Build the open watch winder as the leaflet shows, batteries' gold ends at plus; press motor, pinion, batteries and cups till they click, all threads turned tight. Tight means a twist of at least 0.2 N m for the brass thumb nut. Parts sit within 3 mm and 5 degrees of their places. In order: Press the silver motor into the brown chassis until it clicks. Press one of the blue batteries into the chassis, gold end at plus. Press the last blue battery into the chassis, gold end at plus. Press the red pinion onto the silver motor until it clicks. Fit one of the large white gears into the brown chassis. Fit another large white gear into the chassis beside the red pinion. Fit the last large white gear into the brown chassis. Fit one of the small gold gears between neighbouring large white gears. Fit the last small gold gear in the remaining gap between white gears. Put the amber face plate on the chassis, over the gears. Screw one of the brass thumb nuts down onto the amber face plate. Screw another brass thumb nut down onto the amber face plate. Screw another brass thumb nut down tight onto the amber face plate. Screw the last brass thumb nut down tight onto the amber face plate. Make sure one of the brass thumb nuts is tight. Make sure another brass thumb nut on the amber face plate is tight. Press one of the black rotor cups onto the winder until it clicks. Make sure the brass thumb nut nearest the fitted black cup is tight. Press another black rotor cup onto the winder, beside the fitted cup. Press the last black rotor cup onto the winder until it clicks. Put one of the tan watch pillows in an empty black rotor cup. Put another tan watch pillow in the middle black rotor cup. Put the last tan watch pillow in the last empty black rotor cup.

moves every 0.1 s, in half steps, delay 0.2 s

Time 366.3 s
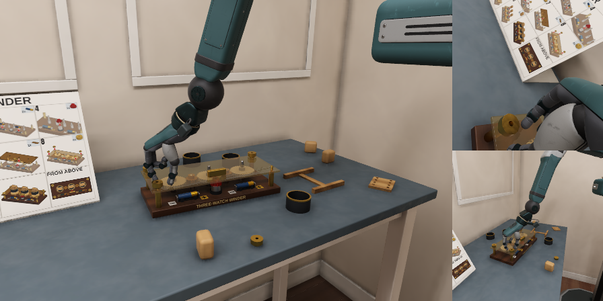C518 R460574428502600501407501537015t516526625i515568626m507544574e522442405

R499498463t507507499
R522500485t505509499
R540500516500506500500t502504500
R542498540500510500500t500501500
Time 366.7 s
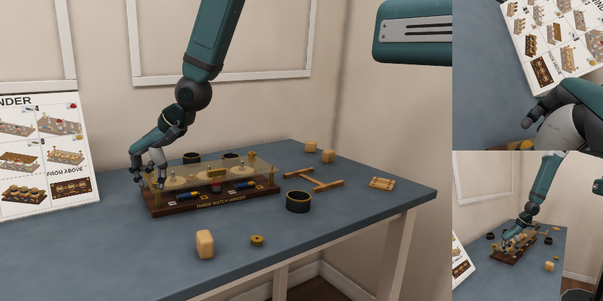C518 R457574420502600501405502532016t515525624i515568626m507544574e521441402

R522500546500510500500t499499500
R502502541500508500500
R476500513500500500500
R460500484500494500500
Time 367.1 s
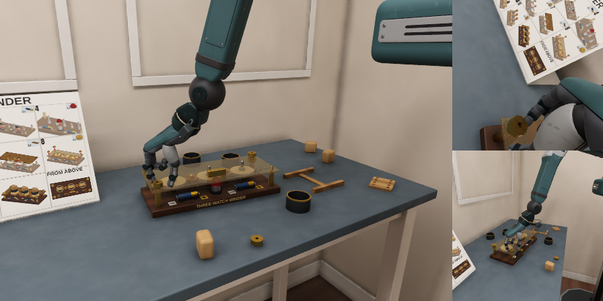C518 R463575428502600501407502538015t516526624i515569626m507544574e523441407

R461500460500490500500
R475498451500490500500
R498498462t507507500
R522500485t505509499
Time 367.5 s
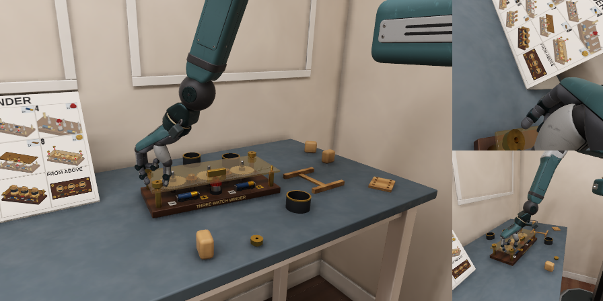C518 R457575424502600501406502533022t510518625i515568626m507544574e521443402

R541500517500506500500t502504500
R543498541500510500500t500501500
R522500546500510500500t499499500
R501502540500508500500
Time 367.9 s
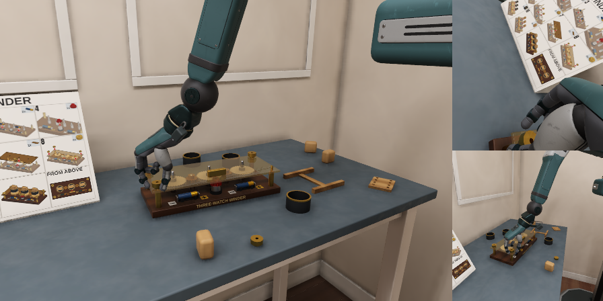C518 R461574423502600501406501535015t516527624i515571626m507544574e522440404

R475500512500500500500
R460500484500494500500
R462500461500490500500
R475498451500490500500
